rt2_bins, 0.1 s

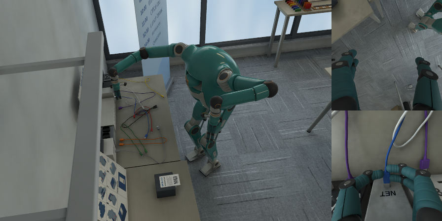R 537 -449 779, 0 8 -100, 43 90 7, 7, tips 0 -14 129, 12 7 131, -12 12 131. L 331 423 995, 1 1 -100, -86 -51 -1, 126, tips 0 75 145, 12 -74 147, -12 -74 147. Base. Camera 1191 1276 2312, -39 -62 -69, -82 57 -5

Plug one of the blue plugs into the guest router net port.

0 129 128 129 128 128 128 255 128 128 128 128 128 128 128 128 128 128 128 128 128 128 128 0 128 128 128 128 128 128 128 128 128 128 128 128
